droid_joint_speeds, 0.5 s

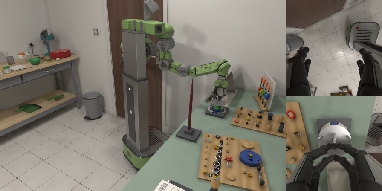R joints 67 3 67 42 59 -146 -124, 263 -636 121, 0 0 -100, -43 90 0, 12, tips 18 -12 147, 18 15 146, -18 5 146, -18 -6 146. L joints 99 -57 93 79 115 153 106, 36 471 124, 0 0 -100, 0 -100 0, 126, tips 18 74 147, 18 -74 147, -18 -74 147, -18 74 147. Torso joints 699. Base. Camera -999 -1584 820, 47 78 -41, 85 -53 -3

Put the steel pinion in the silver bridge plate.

[0.00, -0.01, -0.11, 0.08, -0.08, 0.12, -0.09, 1.00, 0.000, -0.003, 0.000, 0.000, 0.006, 0.002, 0.000, 0.005, 0.003, 0.000, -0.004, 0.002, 0.00, 0.00, 0.00, 0.00, 0.00, 0.00, 0.00, 0.00, 0.000, 0.000, 0.000, 0.000, 0.000, 0.000, 0.000, 0.000, 0.000, 0.000, 0.000, 0.000, 0.000, 0.000, 0.000, 0.000]
